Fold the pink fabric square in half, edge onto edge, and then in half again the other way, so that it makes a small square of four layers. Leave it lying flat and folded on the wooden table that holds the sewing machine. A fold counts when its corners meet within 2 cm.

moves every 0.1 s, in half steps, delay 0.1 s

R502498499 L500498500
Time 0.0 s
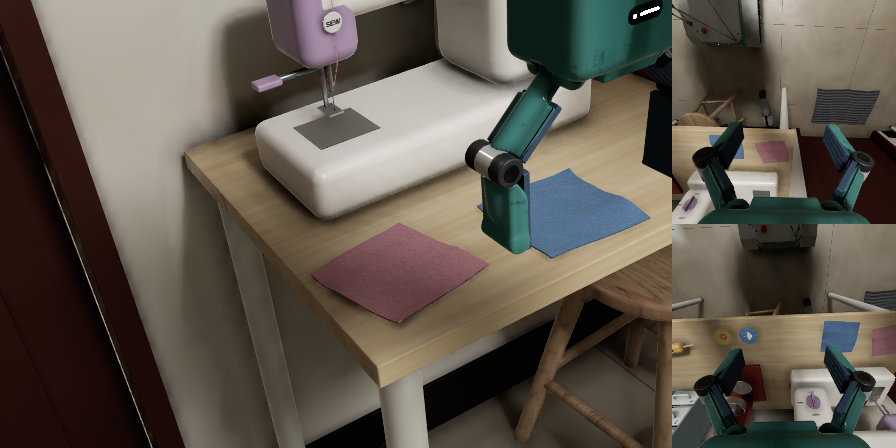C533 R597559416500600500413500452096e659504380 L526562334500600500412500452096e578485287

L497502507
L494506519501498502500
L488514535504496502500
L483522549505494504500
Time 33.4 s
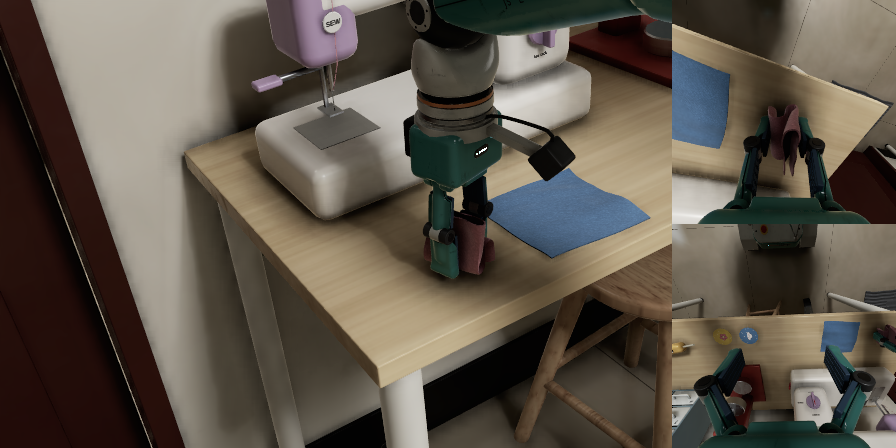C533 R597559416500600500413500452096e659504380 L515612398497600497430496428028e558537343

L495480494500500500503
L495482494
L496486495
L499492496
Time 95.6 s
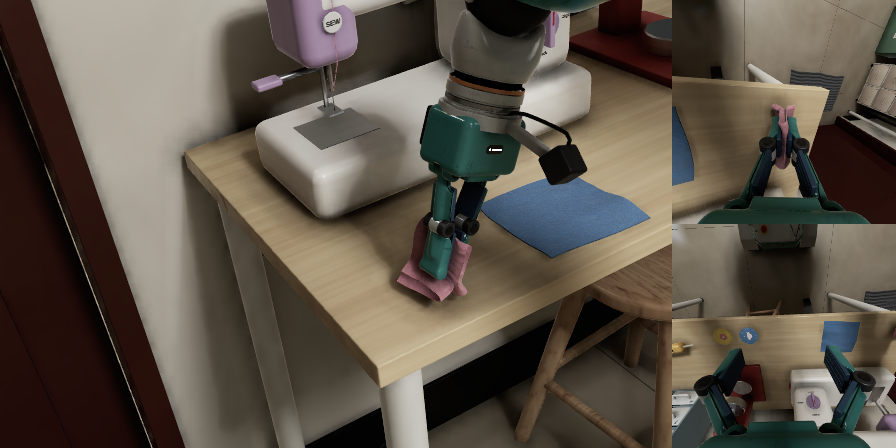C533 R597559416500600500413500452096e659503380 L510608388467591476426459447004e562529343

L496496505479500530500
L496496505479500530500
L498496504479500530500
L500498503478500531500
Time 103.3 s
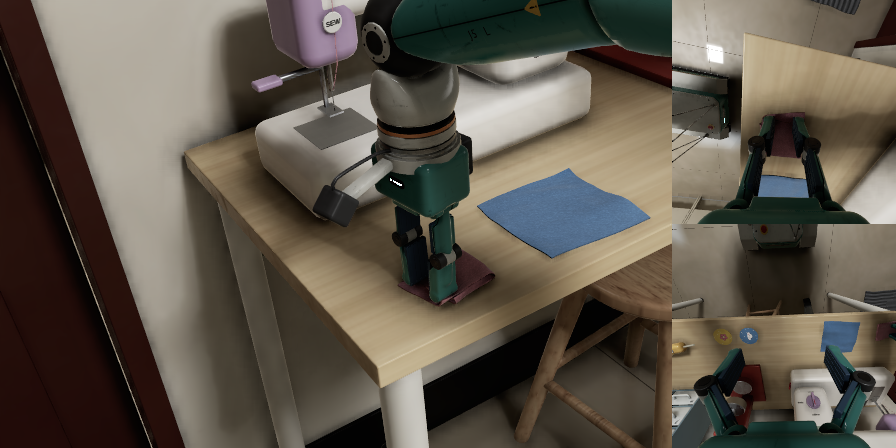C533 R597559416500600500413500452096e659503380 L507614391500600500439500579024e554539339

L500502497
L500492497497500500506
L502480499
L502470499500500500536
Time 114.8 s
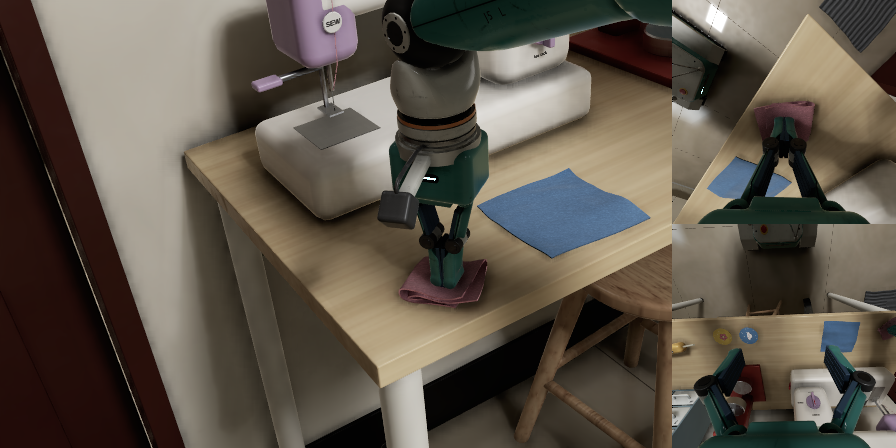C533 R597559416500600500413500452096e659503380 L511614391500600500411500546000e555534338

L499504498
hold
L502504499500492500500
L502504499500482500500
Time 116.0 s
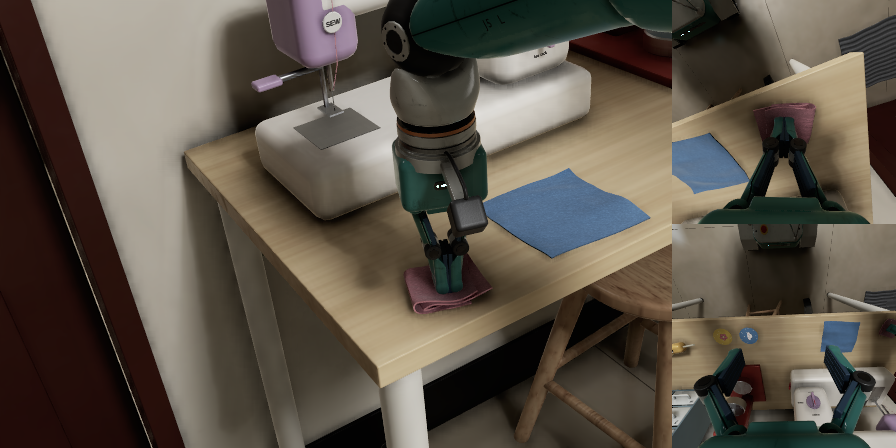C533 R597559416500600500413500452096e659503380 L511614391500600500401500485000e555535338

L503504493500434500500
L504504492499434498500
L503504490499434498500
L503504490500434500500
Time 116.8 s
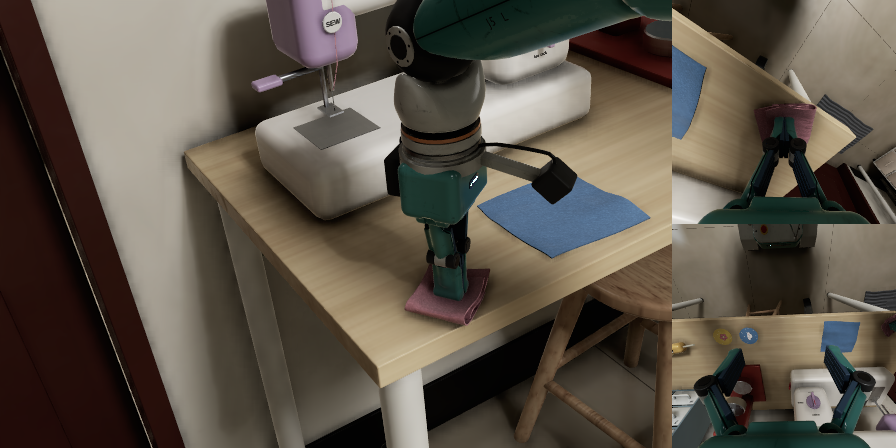C533 R597559416500600500413500452096e659503380 L511614388500600500456500410000e554531336

L504504485500436497500
L504504485500434500500
L503504483500436500500
L504504485499442498500
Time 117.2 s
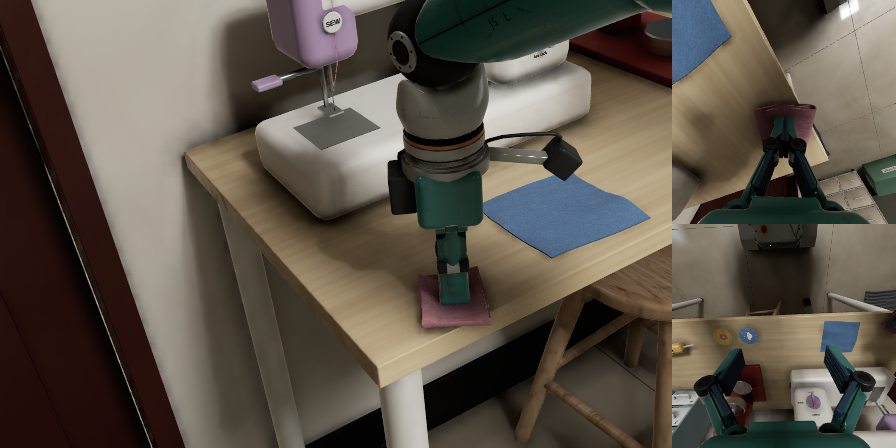C533 R597559416500600500413500452096e659503380 L512614386500600501502501400000e554529333

L504504485499452498500
L502504486500460500500
L502504489500470500500
L501504492499480498500
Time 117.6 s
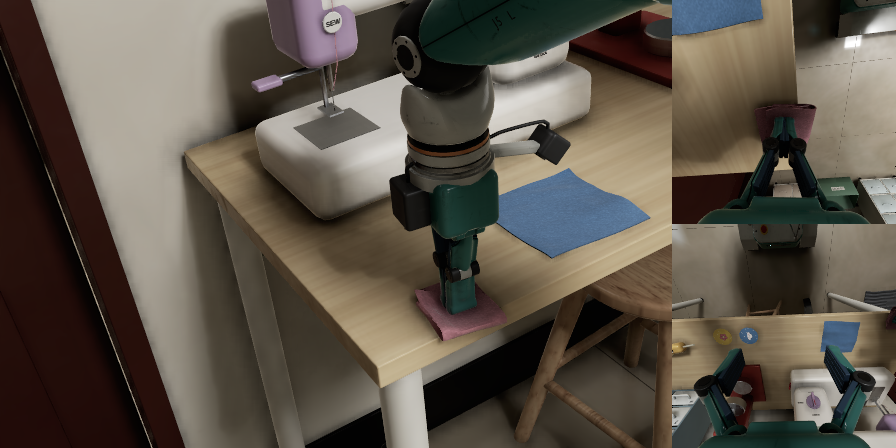C533 R597559416500600500413500452096e659503380 L512614383500600501538501407000e553526331

L501504494497490500500
L502504496
hold
hold
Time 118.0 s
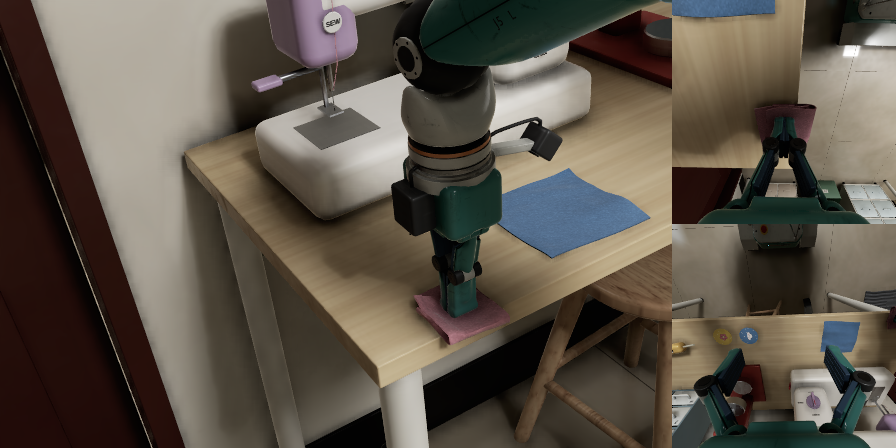C533 R597559416500600500413500452096e659503380 L512614382500600500546500411000e553526331

L500504500
L498502501
L498500501
L500494500500500500512
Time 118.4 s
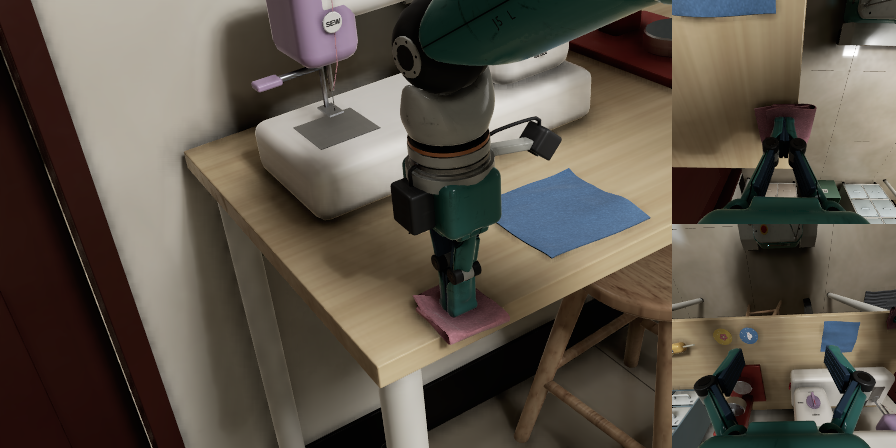C533 R597559416500600500413500452096e659503380 L512614383500600500546500411000e553526332

L502480499
L502468499503500500522
L500464497508500504500
L499466496513500505519
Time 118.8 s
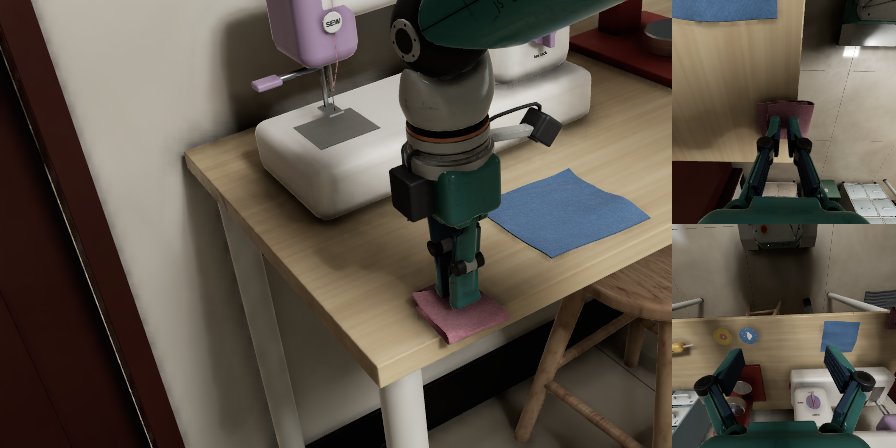C533 R597559416500600500413500452096e659503380 L512611383500600501546501411009e554524331

L503470493521500502500
L505476489528500497505
L505482487531502495500
L505488487534504495506
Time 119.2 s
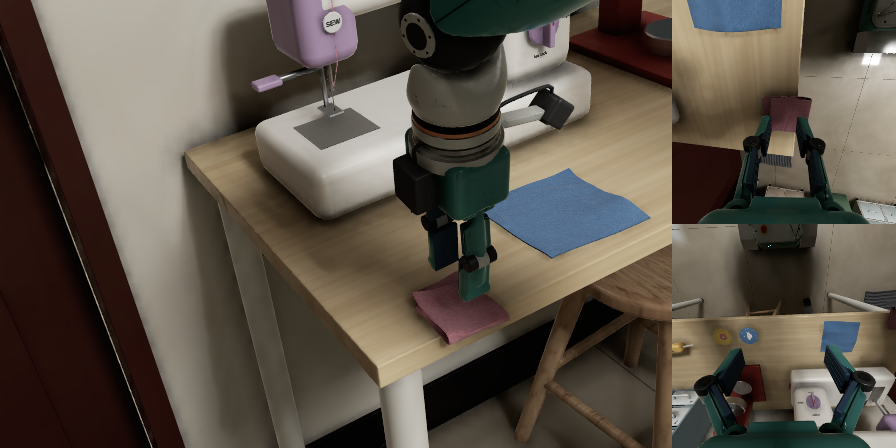C533 R597559416500600500413500452096e659503380 L513605381499598518546517413033e555515323

L505490487536504499500
L507492485537504500504
L508492484537506503500
L507492483535506507500
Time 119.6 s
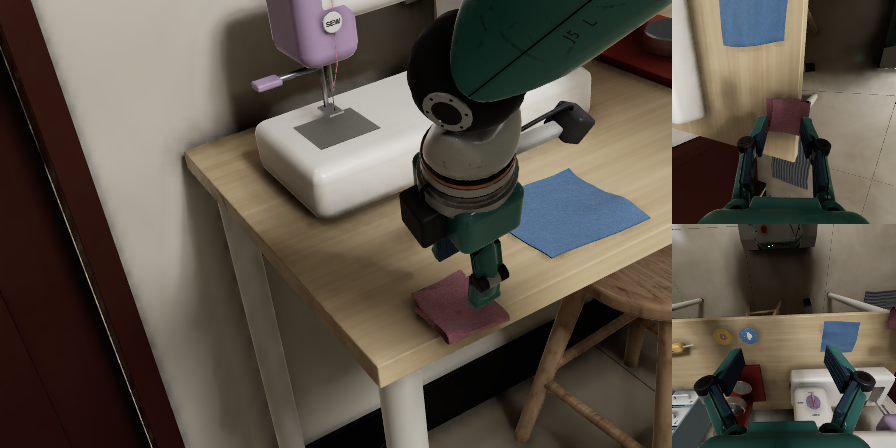C533 R597559416500600500413500452096e659503380 L514604378500590543543539419042e554509312

L507494483531504509500
L510498483530502511500
L510502483528502512500
L508504484527502513500
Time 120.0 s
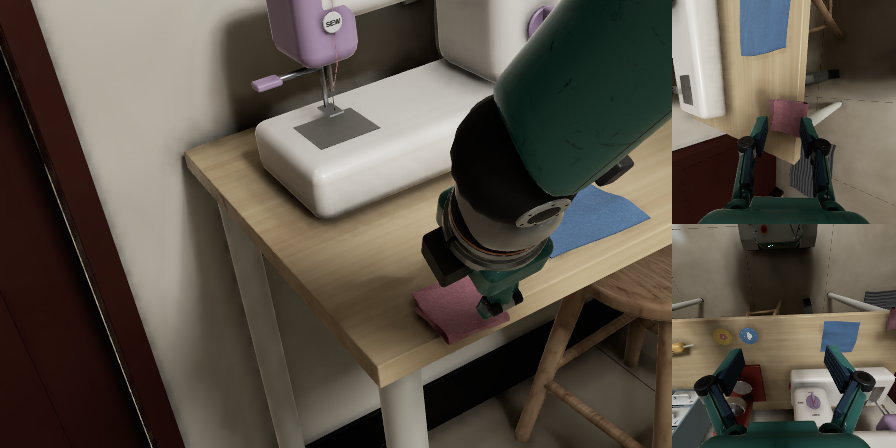C533 R597559416500600500413500452096e659503380 L516603375496579561539557428042e554506304

L508504487527500513500
L508508487528498515500
L507510485528496519500
L505514487528494522500
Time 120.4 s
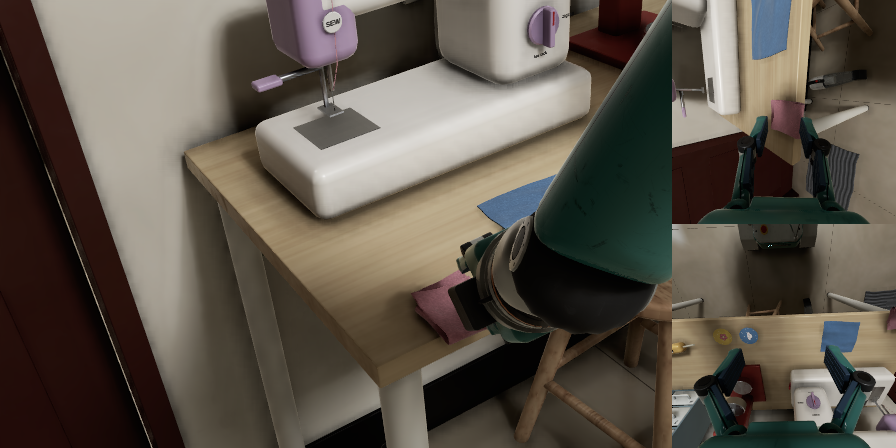C533 R597559416500600500413500452096e659503380 L518606372488563577532576443042e552507299

L505516489529492523500
L504520492530490525500
L501522494530486525500
L500520497528484522500
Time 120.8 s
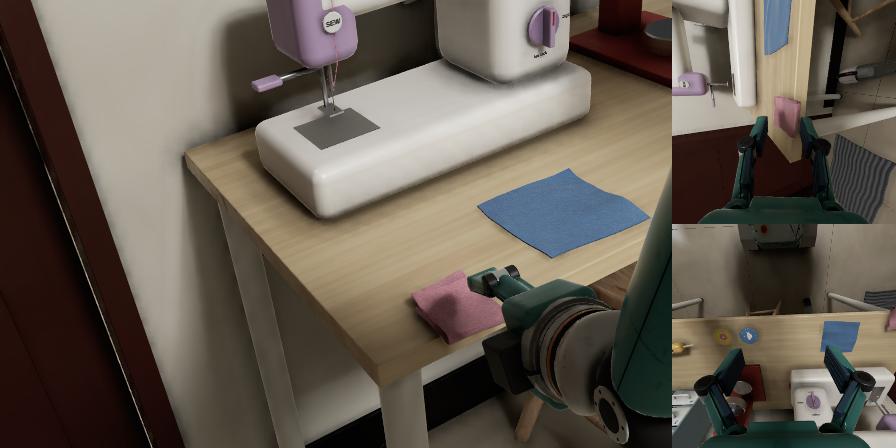C533 R597559416500600500413500452096e659503380 L519610370473542587520590463042e546515298

L501518502527482520500
L497514507523482518500
L495510511519482516500
L497502510510488510500
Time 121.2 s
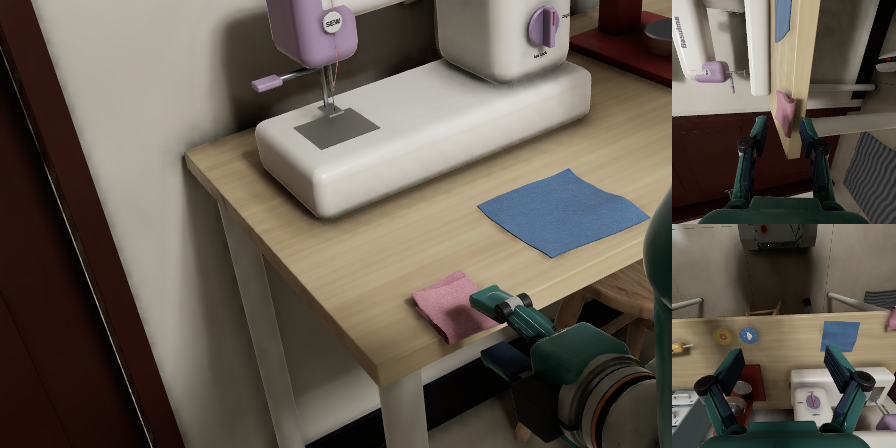C533 R597559416500600500413500452096e659503380 L518614370457521588510598481042e540530301

hold
hold
L502498499502500499500
hold
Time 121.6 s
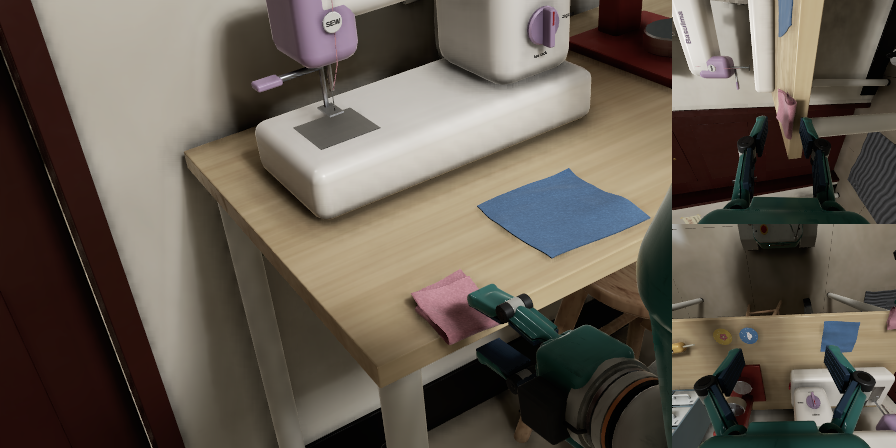C533 R597559416500600500413500452096e659503380 L518615371453518586508598484042e539534304

hold
L495502506
L489508513500500500494
L489510515
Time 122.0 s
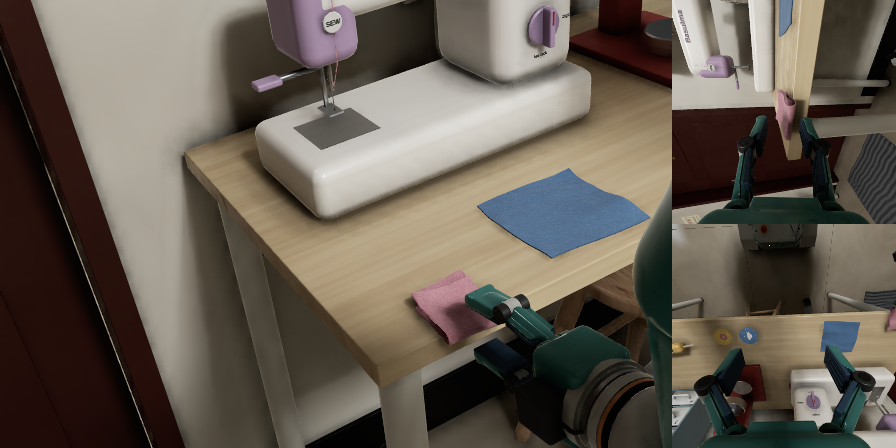C533 R597559416500600500413500452096e659503380 L517615372453517587508599485042e539535305

L491506514500500500488
L495502511
L497500507
hold
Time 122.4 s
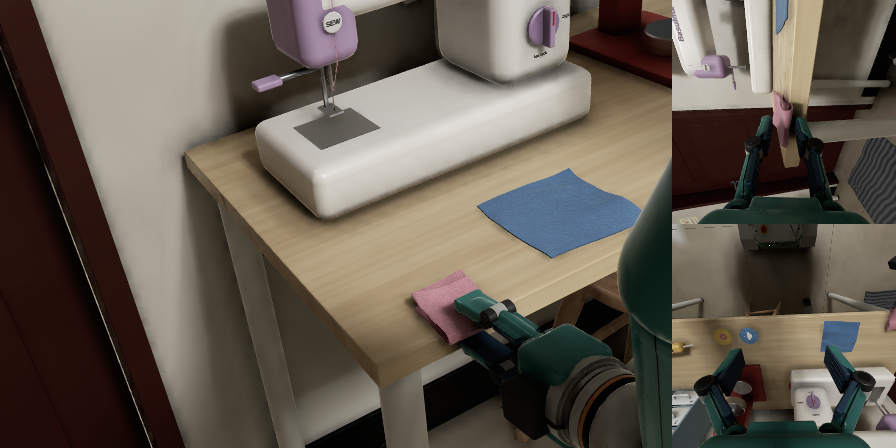C533 R597559416500600500413500452096e659503380 L516617375453517587508599485030e539537307

hold
L502498499500500500488
L500498500
hold
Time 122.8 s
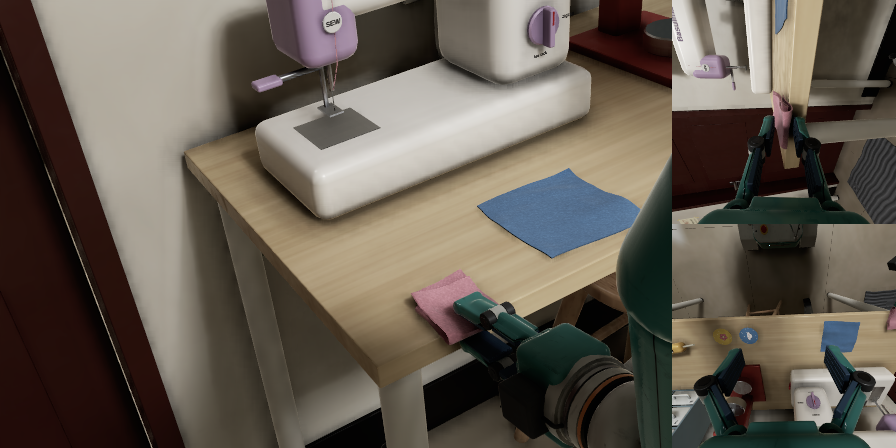C533 R597559416500600500413500452096e659503380 L516617375453517586508599485019e539537307

L500496500
L500496500500500500490
hold
hold
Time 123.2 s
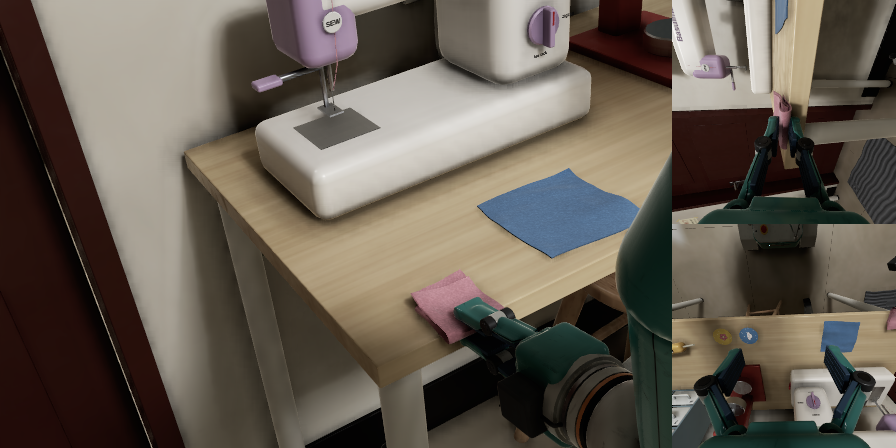C533 R597559416500600500413500452096e659503380 L515617375453517586508598485007e539537307

hold
L502496499500500500495
hold
L500496500
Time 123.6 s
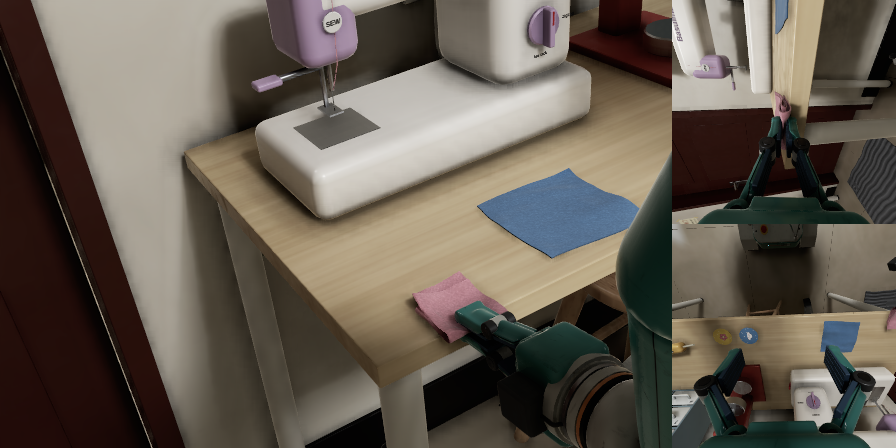C533 R597559416500600500413500452096e659503380 L515617375453517586508598485004e539537307

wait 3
L502496499
hold
hold
L499496498
hold
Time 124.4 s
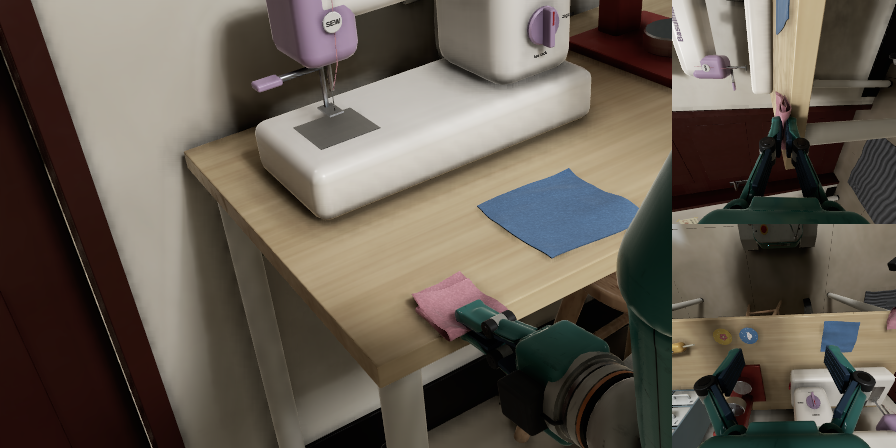C533 R597559416500600500413500452096e659503380 L516617376453517586508598485004e539537307

hold
hold
L502484499
L501472502498500501500
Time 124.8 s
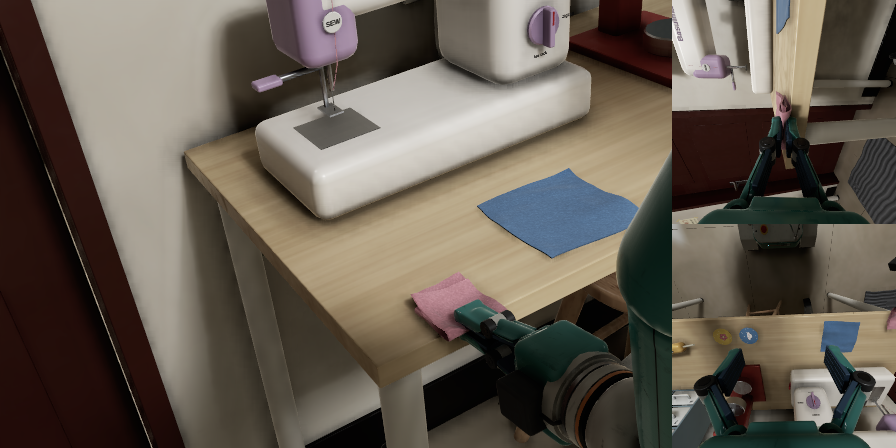C533 R597559416500600500413500452096e659503380 L515617375453517586508598485004e539537307

L501466504494504502500
L499466506488510504500
L497466507479516505500
L497466510470520507500
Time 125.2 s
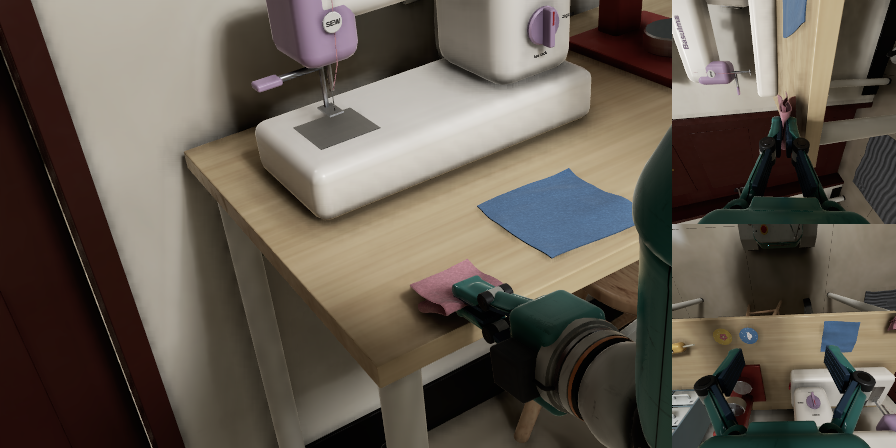C533 R597559416500600500413500452096e659503380 L515610377457522587506597478004e541529306

L497468512463526507500
L497470512460532506500
L495472511460534506500
L495474511460534506500
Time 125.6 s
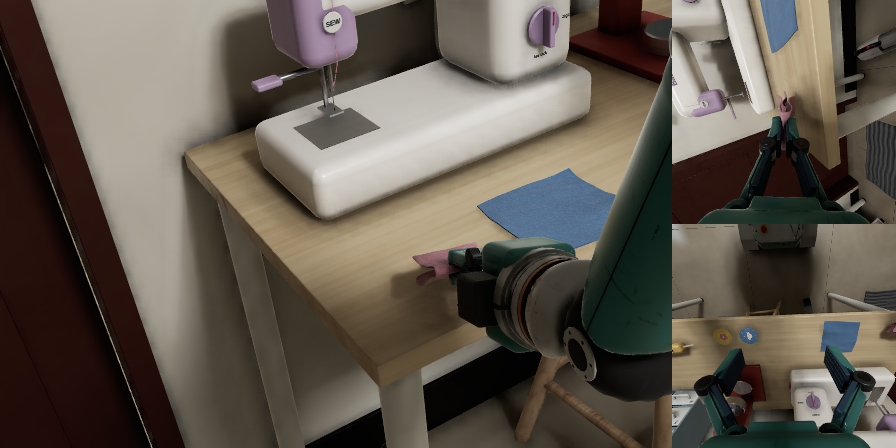C533 R597559416500600500413500452096e659503380 L514604379473544586494588453004e547515303

L495478511463530507500
L495482511467526506500
L497484510472524505500
L497486507472524505500
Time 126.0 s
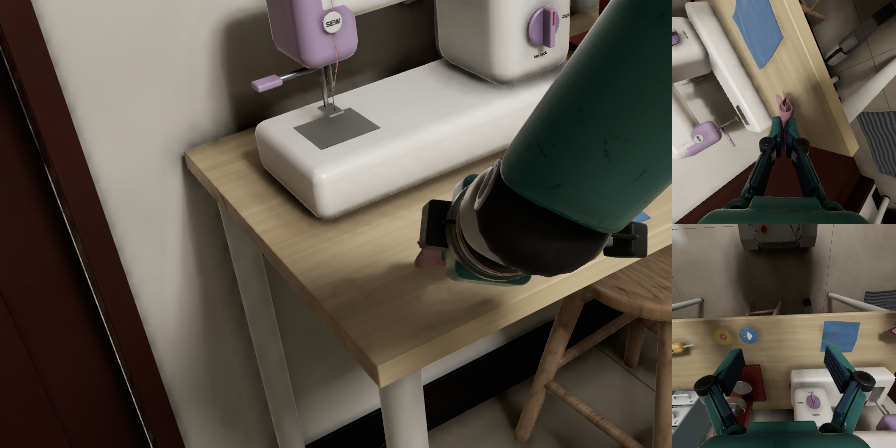C533 R597559416500600500413500452096e659503380 L513600382487562577480575437004e552508303

L499490508472522505500
L500492510472522505500
L501492512467524506500
L500492510464526508500
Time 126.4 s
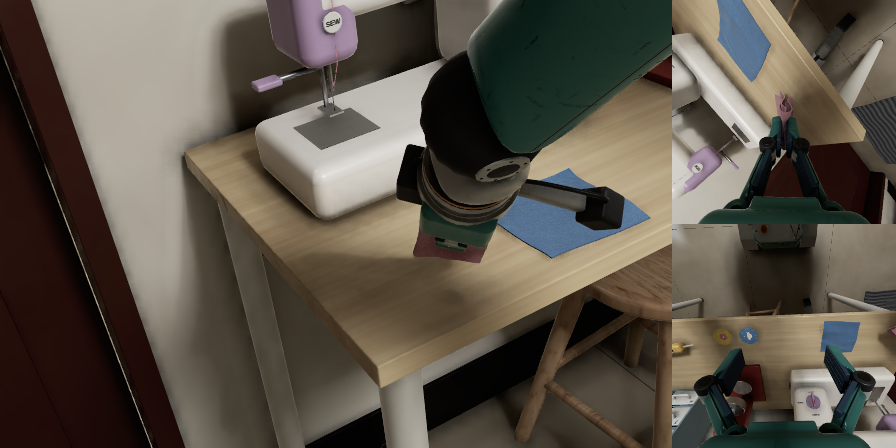C533 R597559416500600500413500452096e659503380 L513598384497578563463557427004e554507307

L497492510463528510500
L497494510461528511500
L499496508457530512500
L499498508457530512500
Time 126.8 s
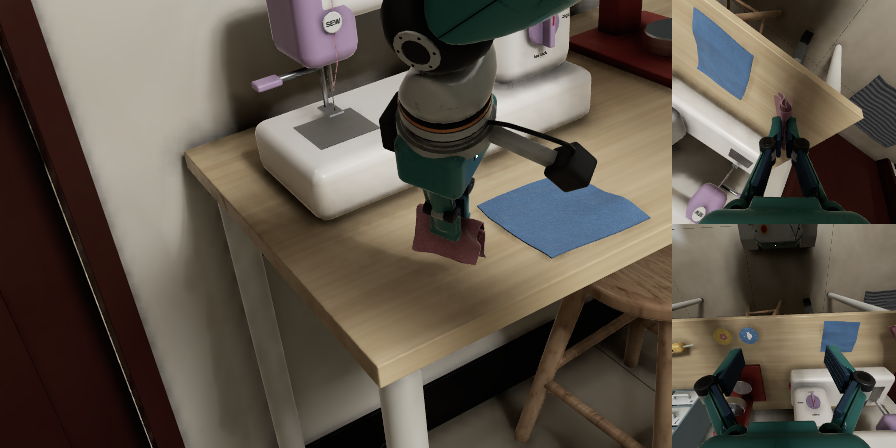C533 R597559416500600500413500452096e659503380 L512596387502591542447537424004e555510316

L499500508461528511500
L500504507466526507500
L502506506472522505500
L501510504478518504500
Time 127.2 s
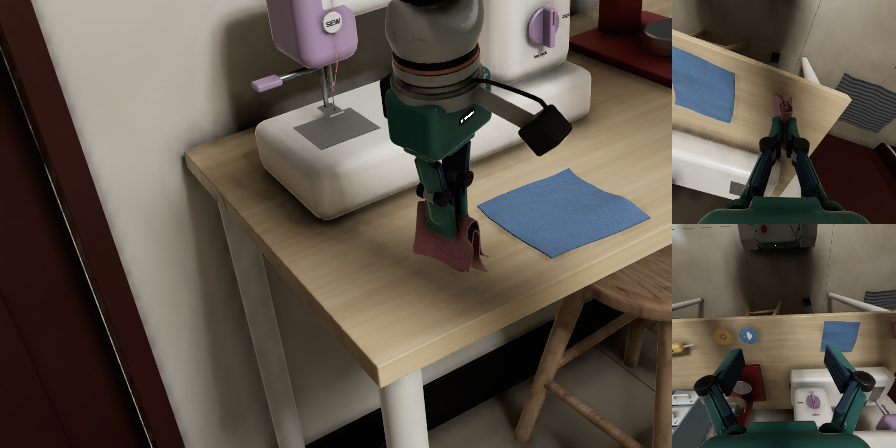C533 R597559416500600500413500452096e659503380 L512597389501599511428509431004e556519328

L501514502482514503500
L501512502488510501500
hold
hold
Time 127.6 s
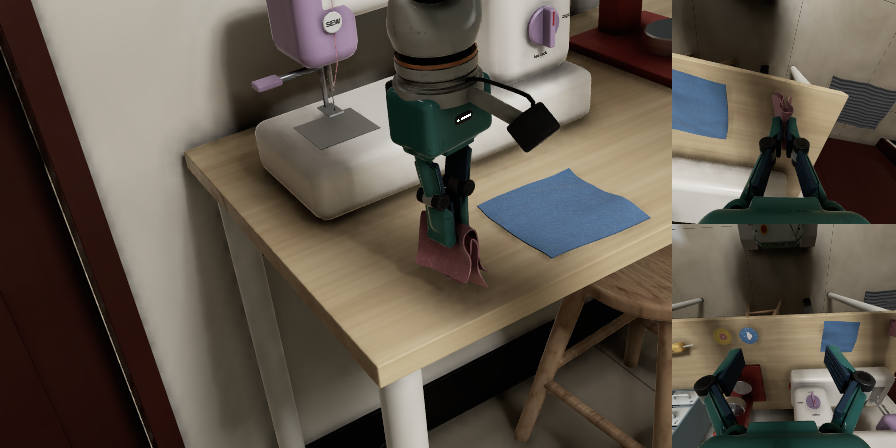C533 R597559416500600500413500452096e659503380 L512600390501600500422500437004e556526335

L500498497
hold
hold
hold
hold
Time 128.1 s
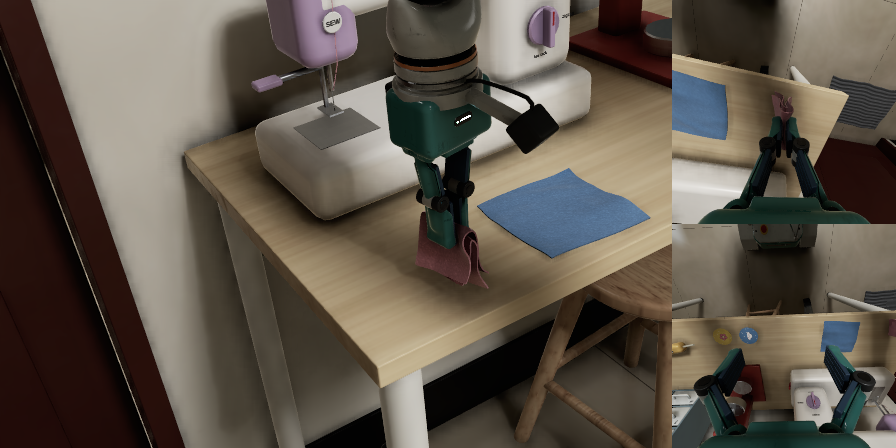C533 R597559416500600500413500452096e659503380 L512600390501600500422500437004e556526336

L502506499505500494500
L503514500509500489500
L499518498509500491500
L498516497505500496500
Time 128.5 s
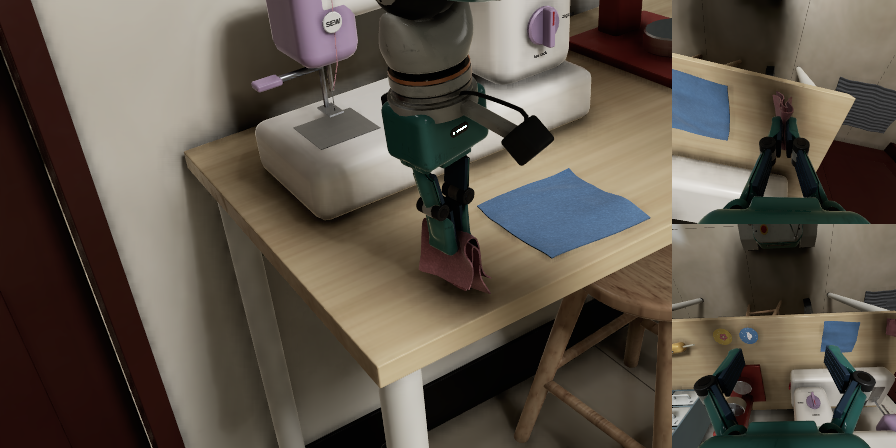C533 R597559416500600500413500452096e659503380 L512603390506600504422507437004e555528335

L496512495500500503500
L495508496494500509500
L495506496489500515500
L498504497484500519500
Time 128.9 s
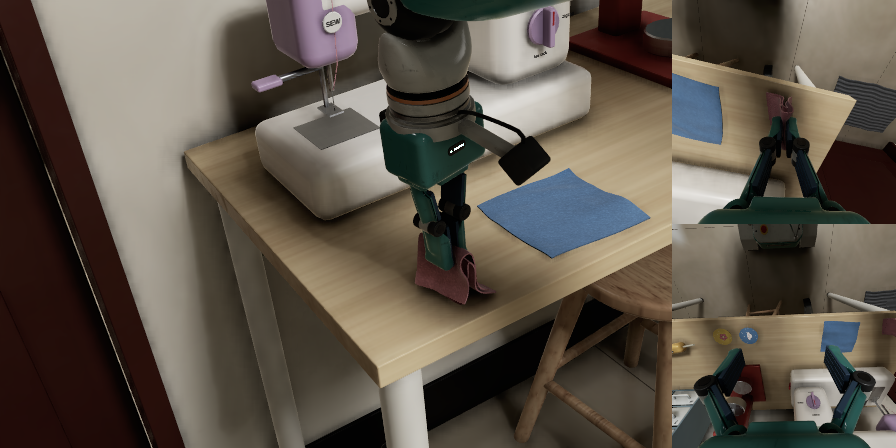C533 R597559416500600500413500452096e659503380 L511606389502600502422503437004e554529335

L500504497482500520500
L503506500484500519500
L504508502491500514500
L508506504
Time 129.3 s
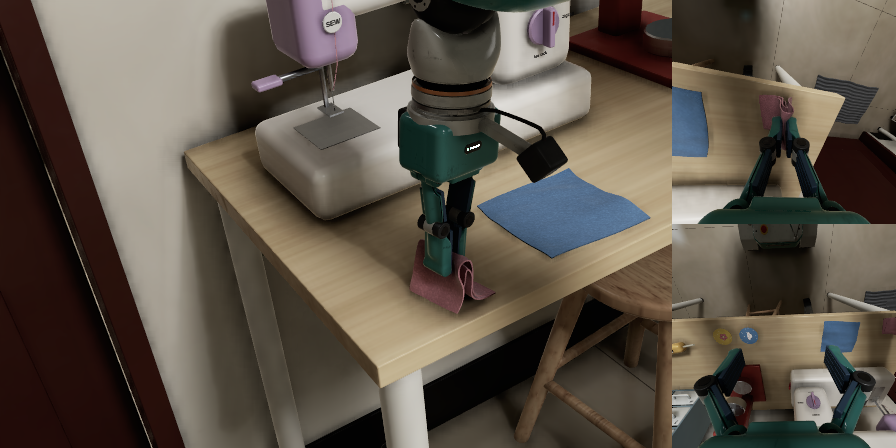C533 R597559416500600500413500452096e659503380 L511608389489599490423485438004e557529338

L507504503502500499500
L507506503506500491500
L504508502508500487500
L503506500512500486500
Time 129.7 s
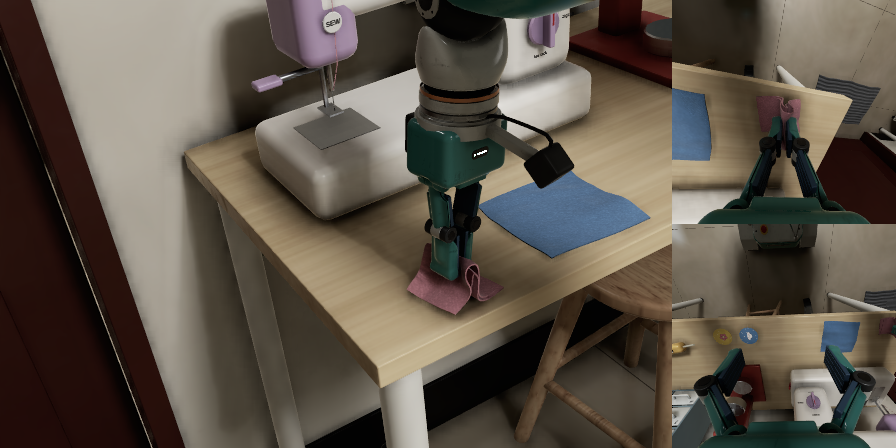C533 R597559416500600500413500452096e659503380 L512609390491599492423488438004e558529339

L502504499511500487500
L499502498509500489500
hold
hold
